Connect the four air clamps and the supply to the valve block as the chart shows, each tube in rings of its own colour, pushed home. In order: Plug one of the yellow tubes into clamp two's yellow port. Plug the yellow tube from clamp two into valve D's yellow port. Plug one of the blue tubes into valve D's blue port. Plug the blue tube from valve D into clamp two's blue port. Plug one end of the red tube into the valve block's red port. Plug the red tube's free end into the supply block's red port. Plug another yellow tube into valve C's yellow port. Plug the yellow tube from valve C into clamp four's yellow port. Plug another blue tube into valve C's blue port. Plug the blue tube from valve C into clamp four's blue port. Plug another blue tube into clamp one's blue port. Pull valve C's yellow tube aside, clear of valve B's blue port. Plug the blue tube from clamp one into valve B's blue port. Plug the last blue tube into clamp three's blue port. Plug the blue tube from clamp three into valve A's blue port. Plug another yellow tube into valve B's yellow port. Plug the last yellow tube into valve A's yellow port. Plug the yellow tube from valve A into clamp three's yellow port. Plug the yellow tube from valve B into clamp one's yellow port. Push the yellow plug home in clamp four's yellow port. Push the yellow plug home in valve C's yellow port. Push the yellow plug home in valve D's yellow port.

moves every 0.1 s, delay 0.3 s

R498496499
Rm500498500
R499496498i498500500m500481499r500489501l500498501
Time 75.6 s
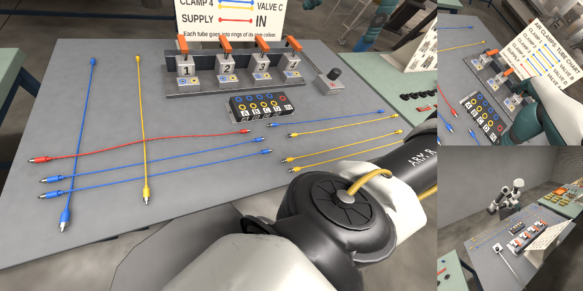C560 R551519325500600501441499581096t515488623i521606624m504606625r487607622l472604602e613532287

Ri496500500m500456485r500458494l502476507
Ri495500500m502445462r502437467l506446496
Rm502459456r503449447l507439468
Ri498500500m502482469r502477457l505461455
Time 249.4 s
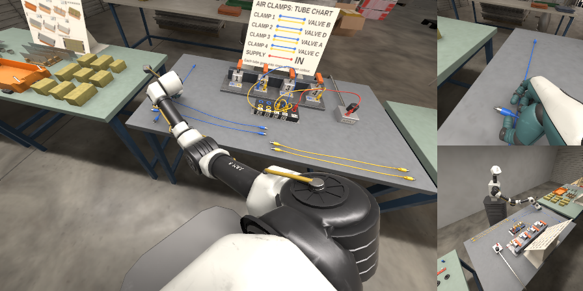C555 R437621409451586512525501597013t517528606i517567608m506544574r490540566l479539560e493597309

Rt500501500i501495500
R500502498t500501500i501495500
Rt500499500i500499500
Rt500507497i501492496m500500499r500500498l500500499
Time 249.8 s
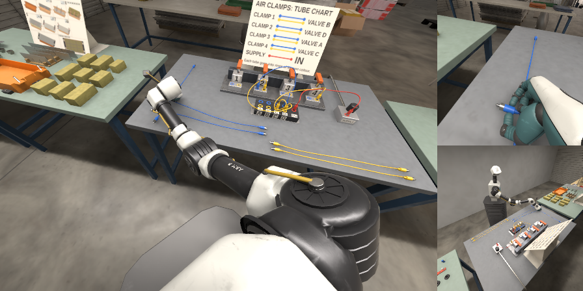C555 R436625409451586513526500597005t518533606i518560608m506544574r490540566l479539560e492598308

Rt501514493i502486492m500500497r500500497l501500497
Rt502520489i504482488
Rm500500497r500500497l501501497
Ri503482488m500500497r500500497l501500497
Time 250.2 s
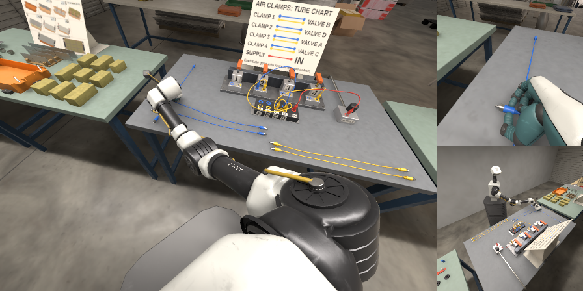C555 R436625409451586514526500597002t518534606i519557607m506544573r490540565l478539559e492598309

R501495499m500500497r500500497l501500498
R502486500m500500497r500500497l500500498
R505473502501500499500m500500497r500500497l500500498
R509463502502500499500t502514493i503486492m500500497l500500498
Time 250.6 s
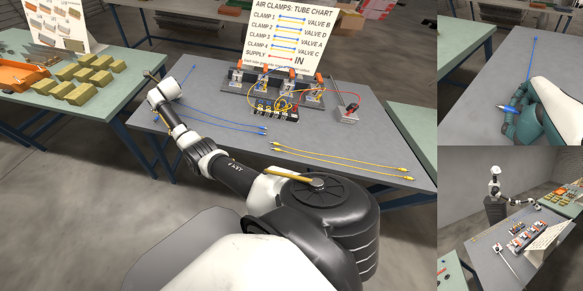C555 R436625409451586513526500597001t518535606i519557607m506544569r490540561l479539555e492598309

R516455503504500498500t501509495i502490495m500500497r500501497l500501498
R522449504505500497500t501508496i502491495m500500497
R528444503506499496500l500501499
R532443502506499496500t501509495m500501498r499501499l500501499
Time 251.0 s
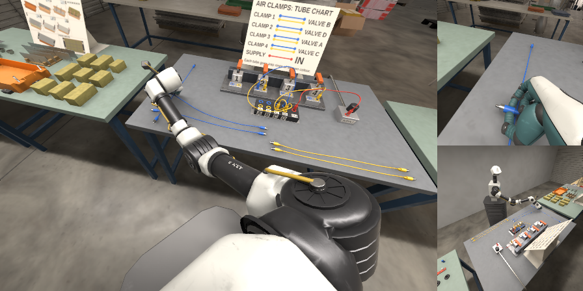C555 R439614410452586515526498596001t518535606i518557608m506544566r491540558l479539553e492596310

R534443499507498496500t501510495i501490495
R535443497507498496500t501511494i501489494r499502499l500501499
R535443493508498496500t501509495i502491495
R535442491508498496500t501510495i502490494
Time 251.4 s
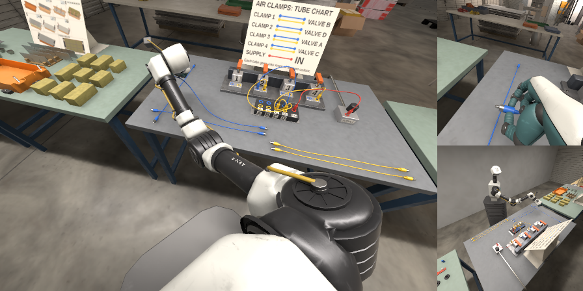C555 R452592412456587522525488596002t518534606i519557608m506545563r490541556l478541551e495594313

R535442489508498496500t501509496i502491495
R535443487508498496500t501510495i502490495
R534444486509498496500t501509496i502491496
R535444485509498496500
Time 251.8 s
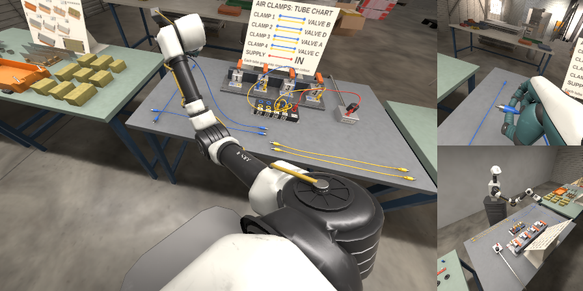C555 R467569410460586531521476595002t517534606i518557608m506545562r490543556l478542550e500592319

R535445484510498496500t501509495i501491494
R535447483510499496500i501491495
R533451484509500496500
R530456485508501497500t501509496
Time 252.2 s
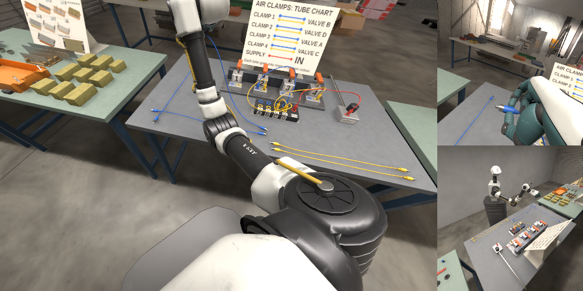C555 R482546405464584541517463591002t517534606i519557608m506545562r490543556l478542550e506586325

R525463486507501498500
R521469487507500498500
R518473488506500498500
R517475489505500498500
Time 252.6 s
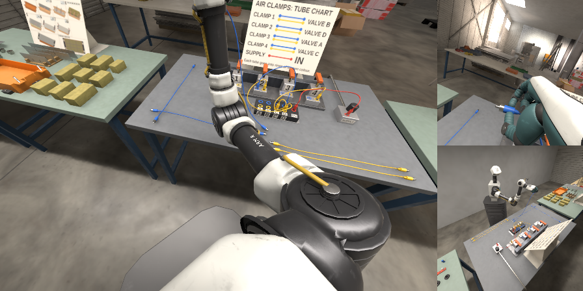C555 R495527400468579552516450585002t517534606i519557608m506545562r490543556l478542550e511578331

R520471486506501498500
R523466482508501497500
R526458476510500497500
R526453471512498496500
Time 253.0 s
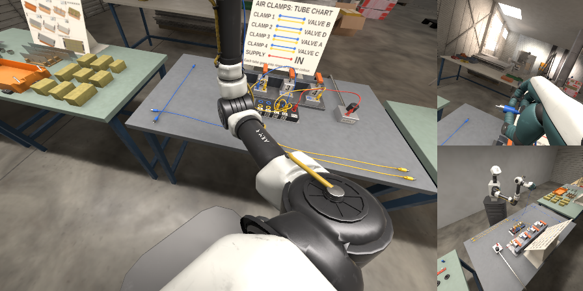C555 R503516396470576558514443581002t517534606i519557608m506545562r490543556l478542550e516573334

R510453470513492495500
R486458471512486494500
R461471479509482495500
R443486489505481496500
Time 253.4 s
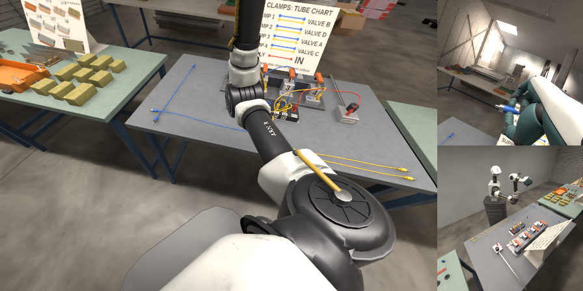C555 R514499386473567569510431571002t517534606i519557608m506545562r490543556l478542550e520564337

R437499497501482498500
R440504499499484499500
R447506498499487499500t502511494i502490494
R452507496499489499500t502509495i501491495
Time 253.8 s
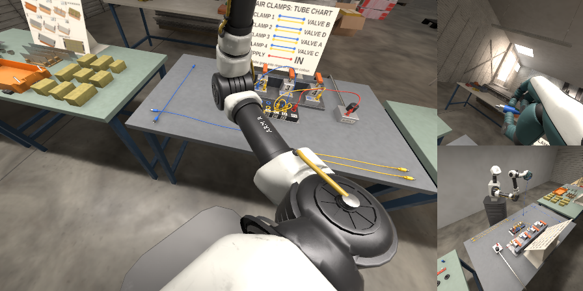C555 R496490380460562567488424563002t517534606i519557608m506545562r490543556l478542550e511556336

R460507495499491500500
R467506495498492500500
R478504496499495500500
hold
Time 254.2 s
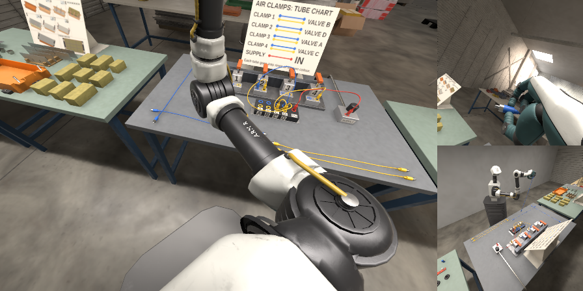C555 R474493379450564558475425561002t518534606i519557608m506545562r490543556l478542550e498558330

hold
hold
R500498498
B500500496
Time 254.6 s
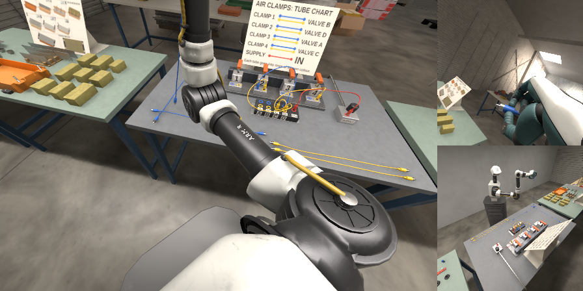C555 R467495378446565554472426561002t519534606i518557608m506545562r490543556l478542550e493560327

B501500484
B501500466
B502500450
B502499440
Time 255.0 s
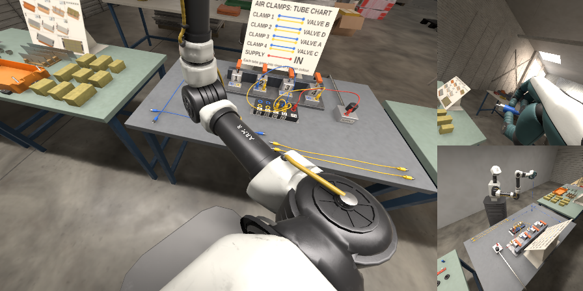C555 R467495378446565554472426561002t519534606i518557608m506545562r490543556l478542550e493560327

B502499438
B502499444
B502500457
B501500475
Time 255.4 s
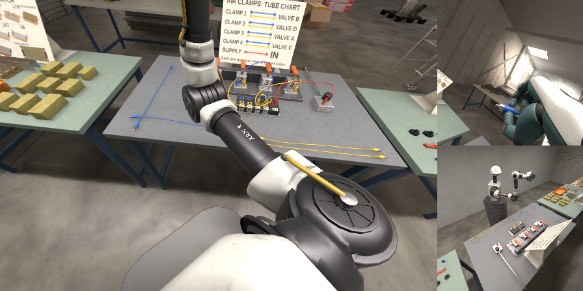C555 R467495378446565554472426561002t519534606i518557608m506545562r490543556l478542550e491560327

hold
hold
hold
hold
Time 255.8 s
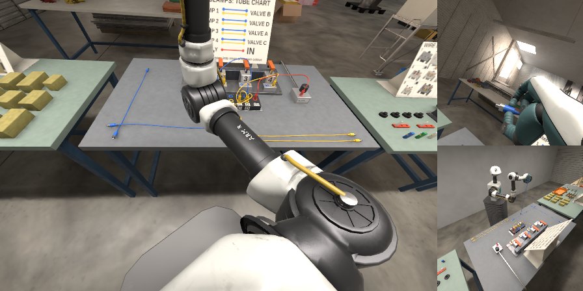C555 R467495378446565554472426561002t519534606i518557608m506545562r490543556l478542550e493560327

hold
hold
Rt500509496
hold
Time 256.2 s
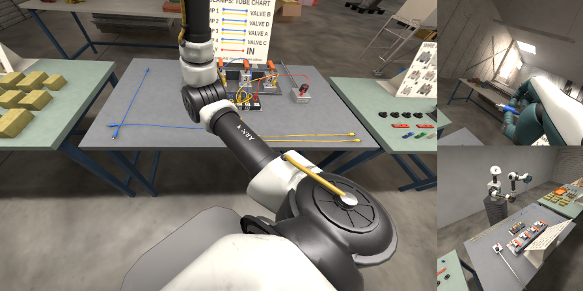C555 R467495378446565554472426561002t519534606i518557608m506545562r490543556l478542550e493560327

R495498497500499500500
R483500497500496499500
R468502496500492498500
R455503496501489497500
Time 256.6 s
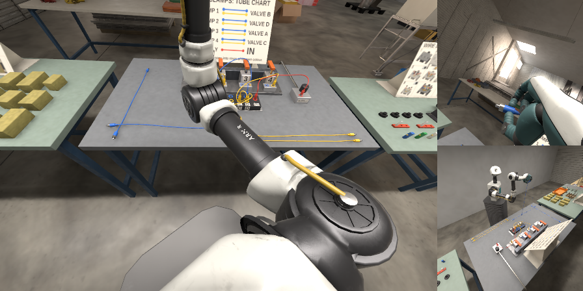C555 R467495378446565554472426561002t518534606i518557608m506545562r490543556l478542550e493560328

R446504494501487497500
R439506492501485497500
R436507489501485497500t500511494i502489493
R435509485501485497500t501513493i503487492
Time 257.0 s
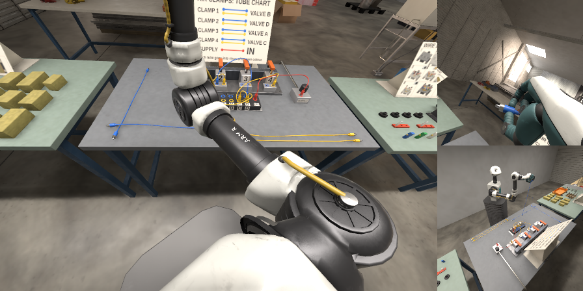C555 R452497377442566548462427556002t518534606i518557608m506545562r490543556l478542550e488559324

R436511482501484497500t501515492i503486491
R438516480501484497500t502517490i504484489
R450521483502486496500t502519489i504482488
R477529495505492493500
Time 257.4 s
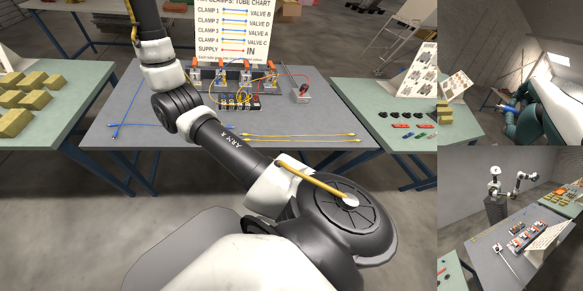C555 R425501372437569535447429546002t517534606i519556608m506545562r490543556l478542550e479558317

R507532509507499490500
R531530518507504490500t502517490i503484489
R544525521506507490500t502516491i503485490
R550523519506509490500t502518489i503483488
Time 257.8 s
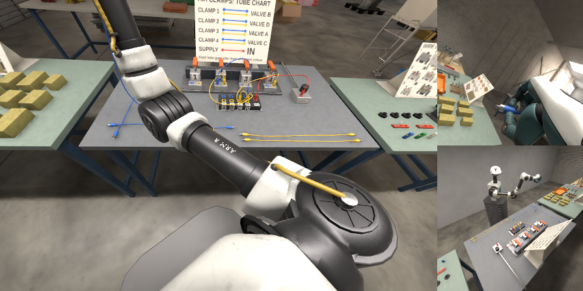C555 R410511368438574528434432533001t517534606i519556608m506545562r490543556l478542550e474559311

R551523515507509490500t502519488i503482487
R553526512507510489500t503519488
R555530512507510488500
R554532513507510488500
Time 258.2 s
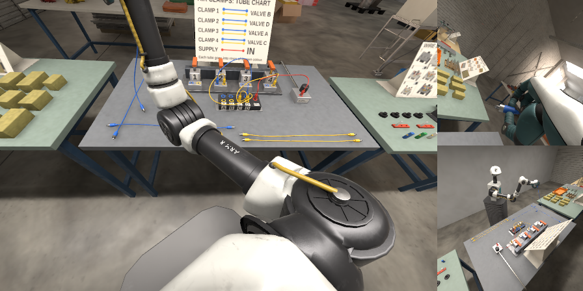C555 R428523377452578541429439535002t517534606i519556608m506545562r490543556l478542550e480568315

R553534515507511487500
R551536516507511486500
R550537517506511486500
R549538518506511486500
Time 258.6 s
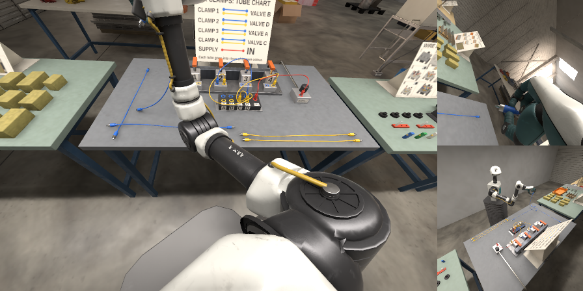C555 R452536384472579555425446539001t518535606i519556608m506545562r490543556l478542550e490581318

R548537518506511486500t502518489i503482488
R548538518506510485500t502514492i503486491
R548539518505510484500t501510495i501490494m500501499r500501499
R548539518505510484500t501508496i502491495
